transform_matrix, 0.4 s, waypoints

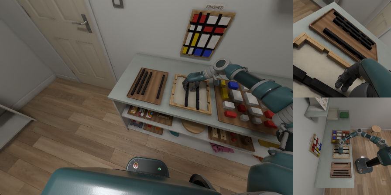R 594 -224 47, -1 2 -100, 22 98 1, 17, tips 15 30 124, 24 61 126, 6 62 125, -10 43 56, -22 42 51. Base. Camera 126 4 555, 58 7 -81, 12 -99 0
matrix: -0.976 0.219 -0.007 0.594 0.219 0.976 0.017 -0.224 0.010 0.015 -1.000 0.047; gripper: 0.017; thumb: 0.015 0.030 0.124; index: 0.024 0.061 0.126; middle: 0.006 0.062 0.125; ring: -0.010 0.043 0.056; little: -0.022 0.042 0.051
base: 0.000 0.000 0.000

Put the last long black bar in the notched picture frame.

matrix: -0.977 0.212 -0.009 0.601 0.212 0.977 0.018 -0.182 0.012 0.016 -1.000 0.068; gripper: 0.018; index: 0.024 0.064 0.126; middle: 0.006 0.063 0.125; ring: -0.010 0.040 0.062; little: -0.022 0.040 0.058
